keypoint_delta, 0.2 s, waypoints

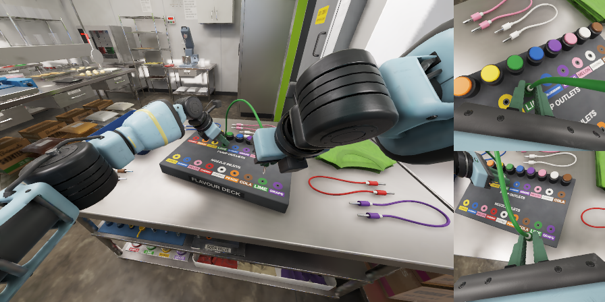R 95 226 264, -7 83 56, 99 -1 14, 14. L -9 345 524, 54 78 30, 48 1 -88, 18. Base. Head 0 37. Camera 1286, 0 60 80, 100 0 0

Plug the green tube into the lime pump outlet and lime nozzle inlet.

R500500500514499502487499498 L500500500507500488493500512 B500500500 E499500
